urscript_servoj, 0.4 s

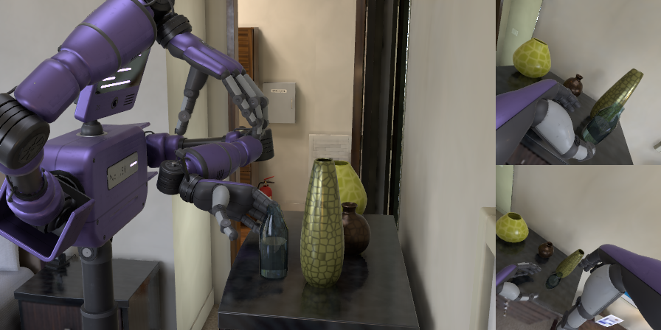R joints 151 54 -95 105 107 -100 52, 550 -373 404, 0 0 -100, 100 0 0, 168, tips 26 -19 216, 37 182 218, 7 183 219, -22 184 213, -49 181 180. L joints 97 -1 -91 120 26 -103 173, 620 -249 96, 52 -74 -42, -82 -58 0, 116, tips 27 -11 218, 37 -153 219, 7 -153 219, -22 -154 213, -48 -157 191. Torso joints 724. Camera 863 -1756 646, -17 96 -23, 99 17 -1
servoj([2.6354, 0.9363, -1.6616, 1.8376, 1.8614, -1.7372, 0.9138]) # right
rq_move(0) # right
set_thumb([0.026, -0.019, 0.216]) # right
set_index([0.037, 0.182, 0.218]) # right
set_middle([0.007, 0.183, 0.219]) # right
set_ring([-0.022, 0.184, 0.213]) # right
set_little([-0.049, 0.181, 0.180]) # right
servoj([1.6969, -0.0172, -1.5805, 2.0940, 0.4616, -1.8044, 3.0247]) # left
rq_move(79) # left
set_thumb([0.027, -0.011, 0.218]) # left
set_index([0.037, -0.153, 0.219]) # left
set_middle([0.007, -0.153, 0.219]) # left
set_ring([-0.022, -0.154, 0.213]) # left
set_little([-0.048, -0.157, 0.191]) # left
set_torso([0.724])

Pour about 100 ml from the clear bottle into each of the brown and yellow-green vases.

servoj([2.6354, 0.9353, -1.6616, 1.8336, 1.8619, -1.7383, 0.9110]) # right
servoj([1.5903, -0.0659, -1.5334, 1.9808, 0.3639, -1.7813, 2.9091]) # left
rq_move(85) # left
set_thumb([0.027, -0.014, 0.218]) # left
set_index([0.037, -0.150, 0.219]) # left
set_middle([0.007, -0.150, 0.219]) # left
set_ring([-0.022, -0.151, 0.213]) # left
set_little([-0.048, -0.154, 0.191]) # left
set_torso([0.723])
